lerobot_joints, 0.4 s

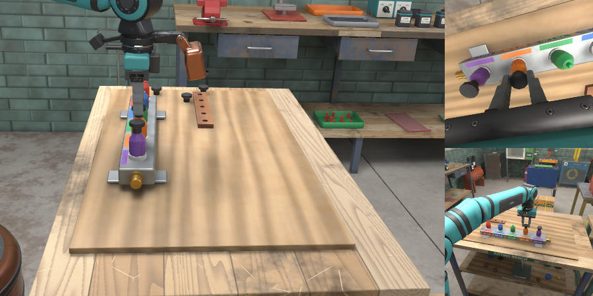R joints 18 4 92 0 83 -22, 670 -200 136, 0 0 -100, -6 100 0, 28. Camera 788 -1309 525, 5 92 -40, 100 -4 5
{"j1.pos": 18.2, "j2.pos": 4.2, "j3.pos": 92.3, "j4.pos": 0.1, "j5.pos": 83.3, "j6.pos": -21.6, "grip.pos": 25}

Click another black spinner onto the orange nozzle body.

{"j1.pos": 18.1, "j2.pos": 4.6, "j3.pos": 93.8, "j4.pos": 0.1, "j5.pos": 81.7, "j6.pos": -21.5, "grip.pos": 16}
